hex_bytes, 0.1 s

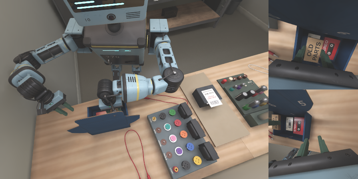R -378 636 242, 37 91 -17, -82 24 -51, 32. L -134 676 246, 4 99 -15, -98 1 -20, 49. Base. Camera 795, -3 86 50, 100 3 0

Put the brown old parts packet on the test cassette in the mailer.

800800800800800800B5F7E07F98E6800800800923800800800
